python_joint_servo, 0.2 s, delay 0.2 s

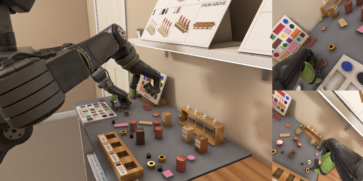R joints 144 78 -124 127 -97 74 -131, 411 -309 212, 0 1 -100, 100 2 0, 18, tips 17 24 106, 17 70 108, 6 43 74, -10 40 66, -21 39 60. L joints 93 44 -113 117 45 -53 73, 472 116 1, 0 0 -100, -94 34 0, 18, tips 17 -24 107, 17 -70 108, 6 -44 74, -10 -40 66, -22 -39 59. Torso joints 315. Base. Camera 126 -876 448, 38 87 -31, 91 -42 -4
right.servo_j([2.516, 1.363, -2.161, 2.220, -1.698, 1.285, -2.295])
right.gripper.move(0.018)
right.move_thumb(0.017, 0.024, 0.106)
right.move_index(0.017, 0.070, 0.108)
right.move_middle(0.006, 0.043, 0.074)
right.move_ring(-0.010, 0.040, 0.066)
right.move_little(-0.021, 0.039, 0.060)
left.servo_j([1.616, 0.763, -1.965, 2.036, 0.779, -0.930, 1.267])
left.gripper.move(0.018)
left.move_thumb(0.017, -0.024, 0.107)
left.move_index(0.017, -0.070, 0.108)
left.move_middle(0.006, -0.044, 0.074)
left.move_ring(-0.010, -0.040, 0.066)
left.move_little(-0.022, -0.039, 0.059)
torso.move(0.315)
base.move(0.000, 0.000, 0.000)

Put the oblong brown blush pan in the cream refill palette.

right.servo_j([2.516, 1.363, -2.162, 2.221, -1.699, 1.284, -2.294])
right.move_index(0.017, 0.070, 0.107)
right.move_little(-0.022, 0.040, 0.059)
left.servo_j([1.622, 0.757, -1.983, 2.033, 0.768, -0.920, 1.281])
left.gripper.move(0.016)
left.move_thumb(0.018, -0.027, 0.107)
left.move_index(0.017, -0.067, 0.108)
left.move_middle(0.006, -0.043, 0.074)
left.move_little(-0.021, -0.039, 0.060)
